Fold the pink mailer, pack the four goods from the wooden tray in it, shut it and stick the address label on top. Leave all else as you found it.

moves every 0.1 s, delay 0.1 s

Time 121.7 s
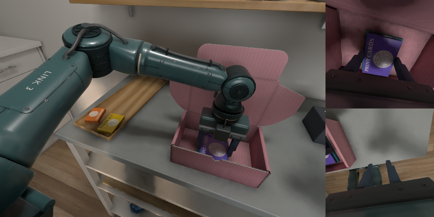C538 R586568288500600500594500466032e625514223 L536596320500600500594500466078e463528327 E522538

hold
hold
L500499500
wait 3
L498474497
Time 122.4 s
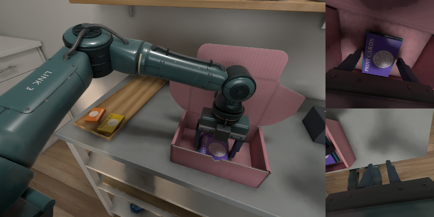C538 R585568288500600500594500466032e625514223 L536596320500600500594500466090e463528327 E522538

L495450495500500500476
L485450498
L472464504e470481498
L455479511e454487499
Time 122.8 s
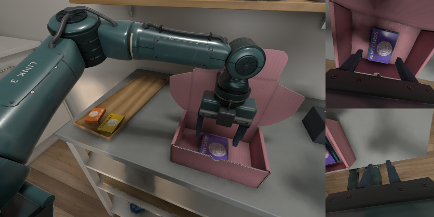C538 R585568288500600500594500466032e625514224 L533581319500600500594500466080e459521326 E522538

L442492516500499500500
L436498518
L434500519
L434501520e437510485
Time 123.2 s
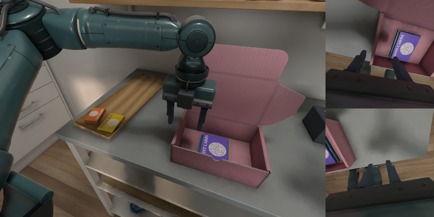C538 R585568287500600500594500467032e625514223 L510575325501600500595499467066e435519325 E522538

L434502521500499501500
L438505522
L441510524
L445517526499499501500
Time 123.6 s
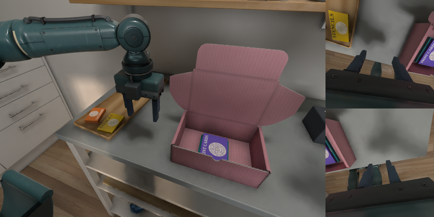C538 R586568288500600500594500466032e625514223 L481576334501600501595499468066e408525317 E522538

L449522528e469516479
L452524531500498500500
L457523529
L472516518
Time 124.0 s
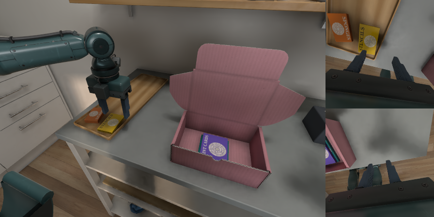C538 R585568288500600500594500466032e625514223 L458584346501600500595499470066e394533308 E522538

hold
L500500501
hold
L501502500
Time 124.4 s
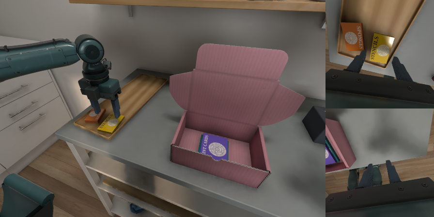C538 R585568288500600500594500466032e625514223 L451588350500600500596500470066e391535306 E522538

L502513501
L502524501
L501525501500499500500
L501519501
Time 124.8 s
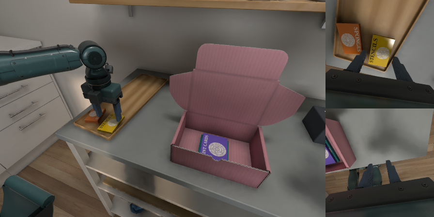C538 R585568288500600500594500466032e625514223 L452594351500600500596500470066e392537306 E522538

L500510500
L500505500500500500488
L501505500
L501505500
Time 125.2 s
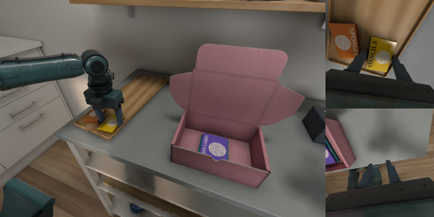C538 R585568288500600500594500466032e625514224 L452598351501600500596499471065e392538307 E522538

L499504500
L499502500
L499494499
L499485499
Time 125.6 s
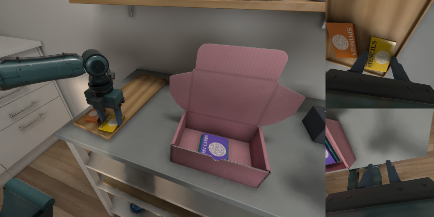C538 R585568288500600500594500466032e625514223 L452598351501600500596499471057e392538307 E522538

L500478500
L500478500e500491499
L500487500
hold
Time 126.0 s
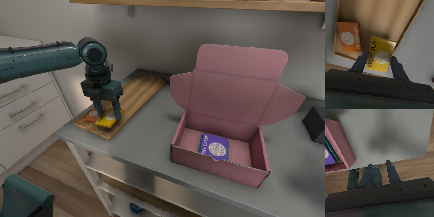C538 R585568288500600500594500466032e625514223 L452590351501600500596500471057e392536307 E522538

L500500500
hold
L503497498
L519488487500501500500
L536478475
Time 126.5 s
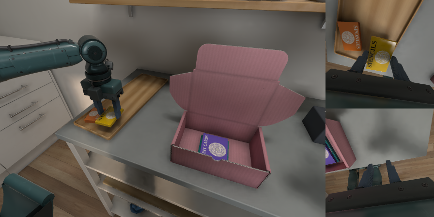C538 R586568287500600500594500466032e625514223 L454588350500600500596500471057e392535307 E522538

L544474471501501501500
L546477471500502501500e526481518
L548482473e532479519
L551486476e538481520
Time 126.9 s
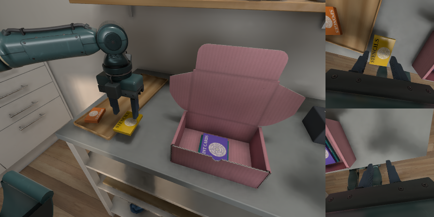C538 R585568288500600500594500466032e625514223 L473578337500600500595501469054e401529313 E522538

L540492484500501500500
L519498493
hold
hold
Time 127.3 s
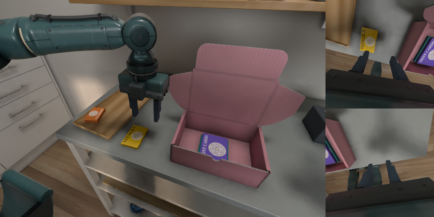C538 R585568288500600500594500467032e625514223 L487575332499600500595501468054e414523320 E522538

hold
L491515504500500500520
L482530509
L478536510
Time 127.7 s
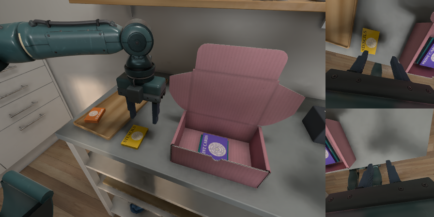C538 R585568288500600500594500466032e625514223 L485577332499600500595501468058e412524319 E522538

L480535509500500499500
L486533507
L493529504
L497524501e498506500
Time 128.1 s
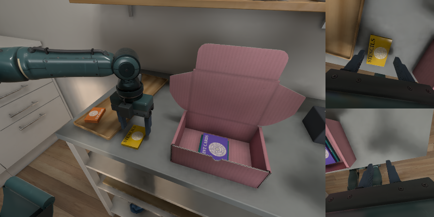C538 R586568288500600500594500466032e625514223 L477594336500600500595500468074e405532317 E522538

L499517500
L500509500
hold
hold
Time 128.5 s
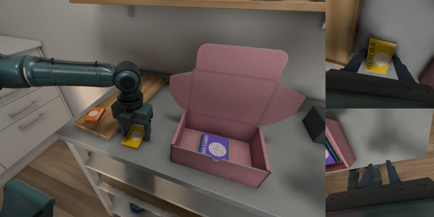C538 R585568287500600500594500466032e625514223 L476601336500600500595500468074e405535317 E522538

L500499500500499500480
hold
L500500500
hold
hold
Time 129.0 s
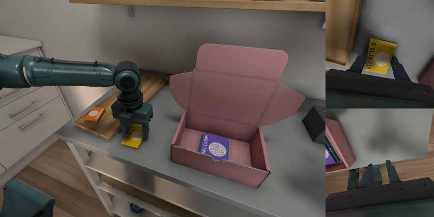C538 R585568288500600500594500466032e625514223 L476601336500600500595500469058e405535317 E522538

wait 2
L500500500
L500498500
L500490500
L500481500
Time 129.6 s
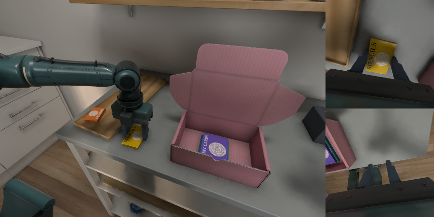C538 R585568287500600500594500466032e625514223 L476600336500600500595500469057e405535317 E522538

L500478500
L500480500
L500487500
hold
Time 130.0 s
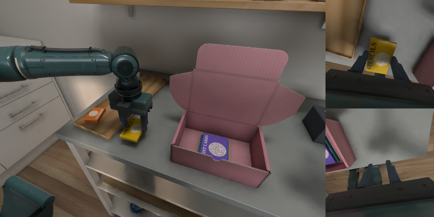C538 R585568288500600500594500466032e625514223 L476591336500600500595500469057e405532317 E522538

hold
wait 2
L500476498500501500500
L503455495e502481497
L517460490500501500500
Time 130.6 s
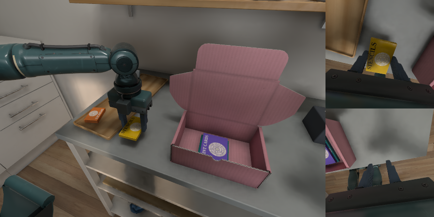C538 R586568287500600500594500466032e625514223 L476587336500600500595500468057e404531316 E522538

L534477487
L547490486
L554497484
L556499484500501500500e554487515
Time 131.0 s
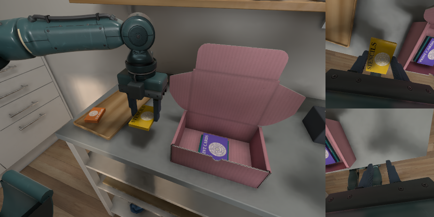C538 R585568287500600500594500466032e625514223 L489574331500600500595500467057e416523321 E522538

L556499485e555486510
L555500487
L553501488
L551502489
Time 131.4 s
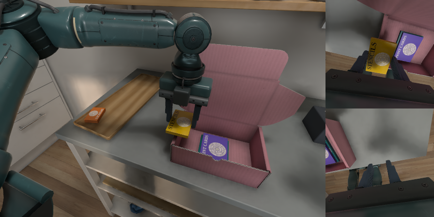C538 R585568288500600500594500466032e625514223 L514574325500600500594500466057e440518326 E522538

L546505490
L534514493
L522524497e522508499
L510532499
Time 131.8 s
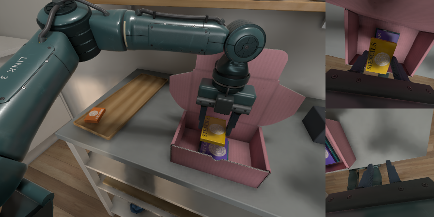C538 R585568288500600500594500466032e625514223 L534577320500600500594500466057e459519326 E522538

L503534500
L500529500
L500520500
L500510500
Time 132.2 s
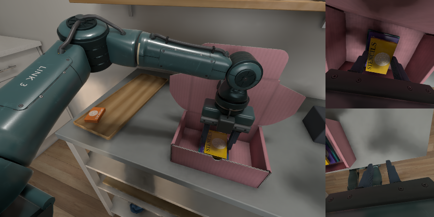C538 R585568287500600500594500467032e625514223 L537591320500600500594500466057e463525327 E522538

L499504500500500500517
hold
L500499500
L500499500
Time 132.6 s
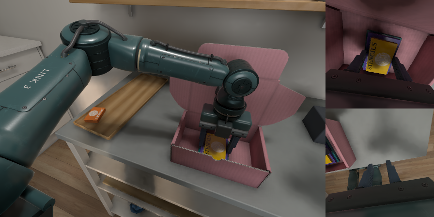C538 R585568288500600500594500466032e625514223 L536593320500600500594500466071e463526327 E522538

hold
hold
hold
L498476497
L495455495500501500512e492476495
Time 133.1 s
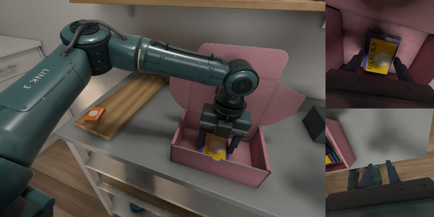C538 R585568287500600500594500466032e625514223 L536592320500600500594500466074e463526327 E522538

L484455498500504500500
L471469504500507500500
L456484511500510500500
L445495516500514500500e445502501
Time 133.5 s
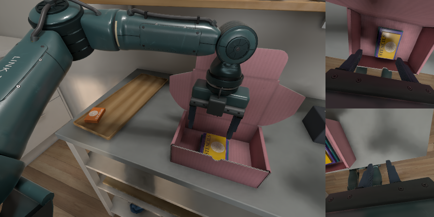C538 R585568287500600500594500466032e625514223 L527575320501600500591500459086e455518326 E522538

L440499518499515501500
L440500517499515501500
L440501518500516500500
L440501519500517500500e443513483
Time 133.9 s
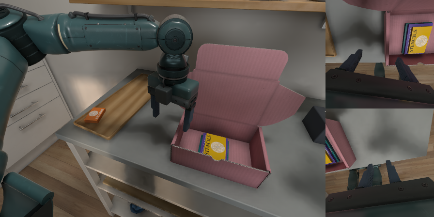C538 R585568287500600500594500466032e625514223 L501575328500600500580500440086e429521325 E522538

L441503520500518501500e449513480
L444505521499519501500e455515479
L447508524499520501500e461517479
L448510526500521500500e466516478
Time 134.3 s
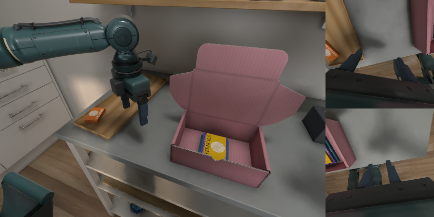C538 R585568288500600500594500466032e625514223 L475576337500600500560500420086e406527317 E522538

L451512527500523500500e471514479
L452514528500525500500
L453515529500526500500
L454515530501526500500
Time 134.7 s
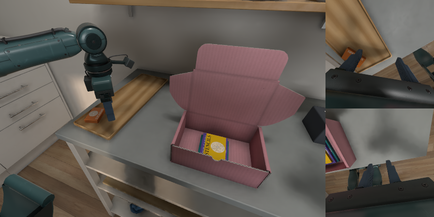C538 R585568288500600500594500466032e625514223 L453582348501600500529499404086e393534307 E522538

L454515530501526500500
L458514527500525501500
L474508517500516501500
hold
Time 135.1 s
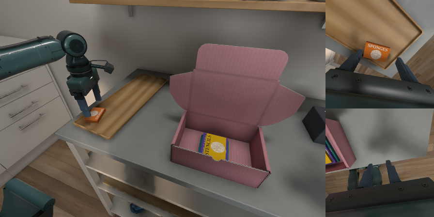C538 R586568287500600500594500466032e625514223 L434588360500600499493499400086e388539302 E522538

L500499501
L501500500501500500500
L501500500
L501502500
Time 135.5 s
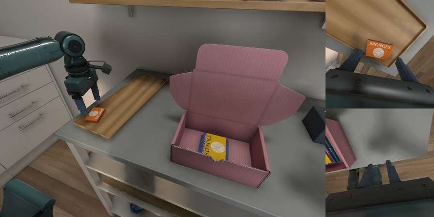C538 R585568288500600500594500466032e625514223 L433589361500600500490500400086e388539302 E522538

L501513501
L501525501500501500500
L501526501
L501519500
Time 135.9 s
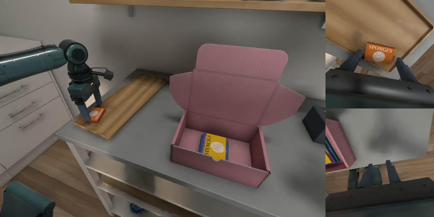C538 R585568288500600500594500466032e625514223 L434596361500600500490500401086e388540302 E522538

L501510500e501497500
L500503500500500500486e500497500
L500499501
L500500502
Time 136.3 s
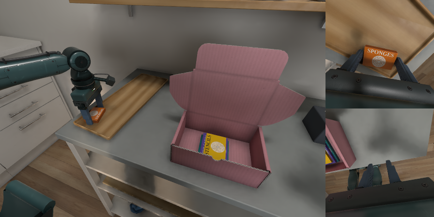C538 R585568288500600500594500466032e625514223 L434599361500600500489500401078e388540303 E522538

hold
L500498501
L499490500
L500481500
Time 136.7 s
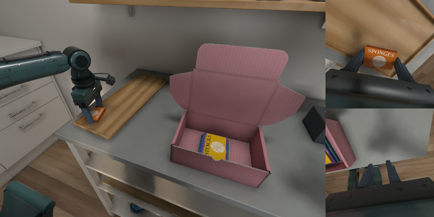C538 R585568288500600500594500466032e625514223 L434599362500600500489500401074e388540303 E522538

L500477500
L500479500
L500488500
L500496500
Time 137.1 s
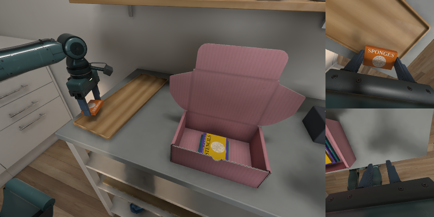C538 R585568288500600500594500466032e625514223 L434589362500600500490500401074e388539303 E522538

hold
hold
L521493486500488500500
L542486472500476500500
L550482467500473501500e511489511
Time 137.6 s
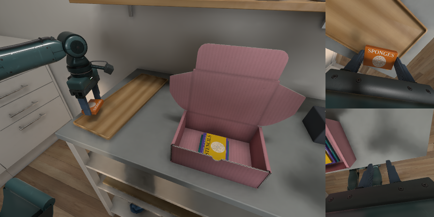C538 R586568287500600500594500466032e625514223 L437588359500600500497500400074e389538303 E522538

L550483467500472501500e515486514
L550483467500472500500
L550484468500472500500
L552486471500472500500
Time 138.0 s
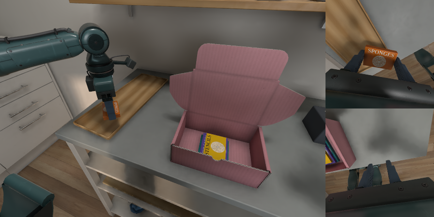C538 R585568287500600500594500466032e625514223 L459580345499600501538501407074e395533309 E522538

L554489473500473500500e536483523
L555492476500474499500e541479521
L556494478500474499500
L557496481500474500500
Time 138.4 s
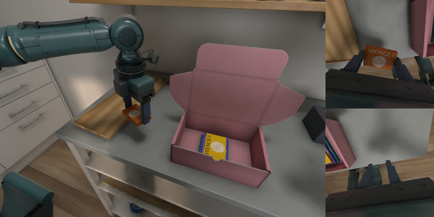C538 R585568288500600500594500466032e625514223 L483575333499600501571501430074e410525319 E522538

L558498483500476500500
L559500485500480499500
L557500486500485499500e555490506
L555500488500491499500e554490501
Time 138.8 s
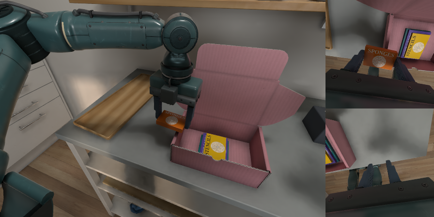C538 R585568288500600500594500466032e625514223 L509574326499600500591501459074e435520326 E522538

L553501490
L544508492500499499500
L534516494
L519527497
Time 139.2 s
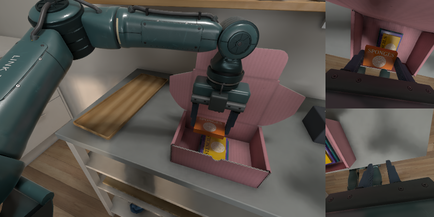C538 R585568288500600500594500466032e625514223 L531575321499600500594500467074e457518326 E522538

L507534500
L500530501
L499521500
L500510500e502501500
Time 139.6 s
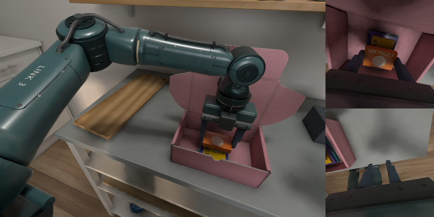C538 R585568287500600500594500467032e625514223 L536588320500600500594500467074e463525327 E522538

L500504500500500500517
hold
hold
L500499500
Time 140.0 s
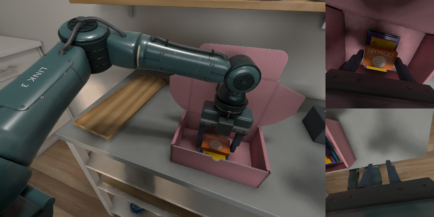C538 R585568288500600500594500466032e625514223 L536591320500600500594500467083e463525327 E522538

L500495500
L497475498
L491456496500500500460
L476459499500500500460
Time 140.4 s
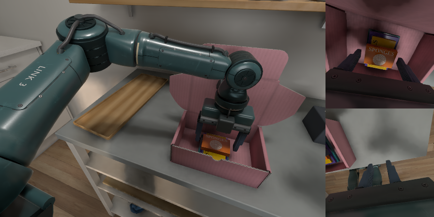C538 R585568287500600500594500466032e625514223 L536586320500600500594500467091e462523326 E522538

L460473505500501500460
L448484509500501500460e448492499
L442490511500501501461
L440493511499502501500
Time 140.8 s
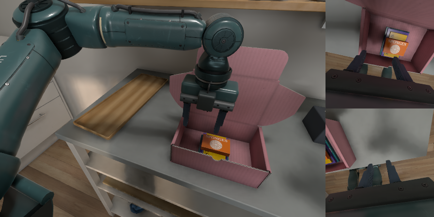C538 R585568287500600500594500466032e625514223 L520573321501600500594500466062e445517326 E522538

L439493512
L439493511500501500500e441507483
L443493510500501500500
L465496506
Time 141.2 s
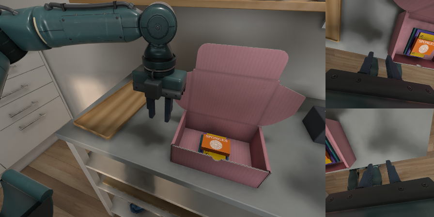C538 R585568287500600500594500466032e625514223 L493569326501600500593499464032e419520321 E522538

L488500503
hold
hold
hold
